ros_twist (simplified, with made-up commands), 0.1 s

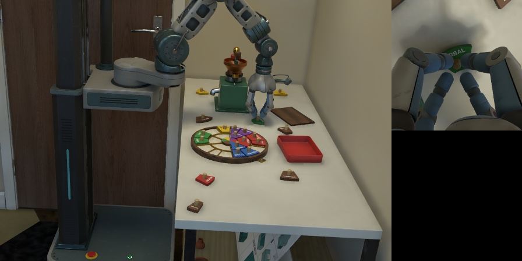R 551 -6 44, 0 0 -100, -80 -60 0, 21, tips 0 -20 158, 21 0 157, 0 20 157, -20 0 157. Base. Camera 250 -1911 783, 3 92 -40, 100 -1 6

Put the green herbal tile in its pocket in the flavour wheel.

twist: {linear: {x: 0.000, y: -0.003, z: -0.042}, angular: {x: 0.00, y: 0.00, z: 0.00}}
gripper: {position: 0.012}
thumb: {thumb_x: 0.000, thumb_y: 0.020, thumb_z: -0.009}
index: {index_x: 0.000, index_y: 0.000, index_z: 0.000}
middle: {middle_x: 0.000, middle_y: 0.000, middle_z: 0.000}
ring: {ring_x: 0.000, ring_y: 0.000, ring_z: 0.000}
cmd_vel: {linear: {x: 0.000, y: 0.000}, angular: {z: 0.00}}
